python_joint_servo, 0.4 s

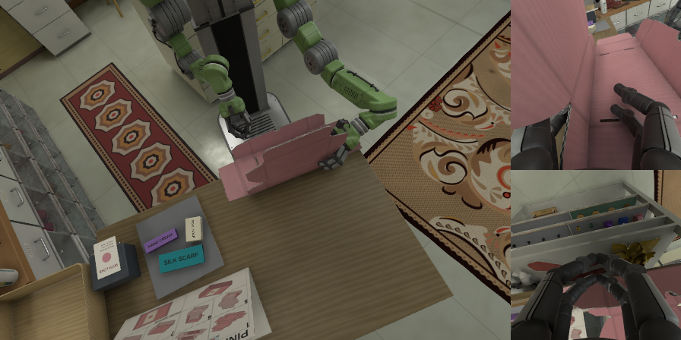R joints -16 -47 72 104 36 -124 -23, 435 -124 902, 51 2 -86, 15 98 11, 0, tips 19 -4 146, 18 7 146, -18 6 146, -18 -5 146. L joints 11 34 22 45 108 -121 33, 655 81 917, 12 -90 -41, -96 0 -27, 51, tips 18 34 147, 18 -34 146, -18 -34 147, -18 32 146. Torso joints 616. Base. Camera 966 -162 1771, -39 3 -92, 37 92 -13
right.servo_j([-0.287, -0.813, 1.253, 1.824, 0.631, -2.165, -0.403])
right.gripper.move(0.000)
right.move_thumb(0.019, -0.004, 0.146)
right.move_index(0.018, 0.007, 0.146)
right.move_middle(-0.018, 0.006, 0.146)
right.move_ring(-0.018, -0.005, 0.146)
left.servo_j([0.200, 0.596, 0.379, 0.779, 1.892, -2.118, 0.571])
left.gripper.move(0.051)
left.move_thumb(0.018, 0.034, 0.147)
left.move_index(0.018, -0.034, 0.146)
left.move_middle(-0.018, -0.034, 0.147)
left.move_ring(-0.018, 0.032, 0.146)
torso.move(0.616)
base.move(0.000, 0.000, 0.000)

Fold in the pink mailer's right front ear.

right.servo_j([-0.251, -0.806, 1.273, 1.791, 0.668, -2.186, -0.399])
right.move_thumb(0.019, -0.004, 0.145)
right.move_index(0.018, 0.005, 0.145)
right.move_middle(-0.018, 0.003, 0.144)
right.move_ring(-0.018, -0.003, 0.144)
left.servo_j([0.197, 0.591, 0.349, 0.776, 1.858, -2.091, 0.508])
left.gripper.move(0.049)
left.move_thumb(0.018, 0.033, 0.147)
left.move_index(0.018, -0.031, 0.146)
left.move_ring(-0.018, 0.056, 0.148)
torso.move(0.614)
